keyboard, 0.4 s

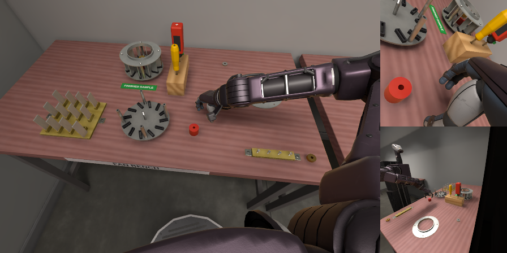R 54 484 373, 0 100 0, -56 0 83, 52, tips 13 7 104, 20 72 105, 5 72 105, -9 33 56, -18 33 50. Base. Head -14 56. Camera 557, 0 83 55, 100 0 0

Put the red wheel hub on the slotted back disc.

> a30 f21 s20
